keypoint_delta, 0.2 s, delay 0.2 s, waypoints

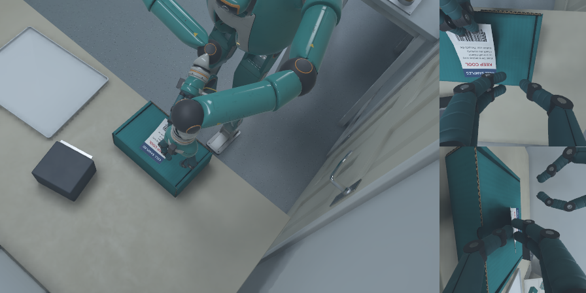R 42 1006 533, -35 42 -84, -27 -90 -34, 0, tips 0 -7 146, 12 6 148, -12 8 147. L 50 967 416, -3 100 1, 78 3 -63, 20, tips 0 19 145, 12 -18 146, -12 -18 147. Base. Camera 1963, 15 89 42, 99 -17 0

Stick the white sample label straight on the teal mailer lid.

R499499499501502501500502501t500504498i500497499m500497499 L458512530497500502504500497t500500500i500500500m500500500 B500500500
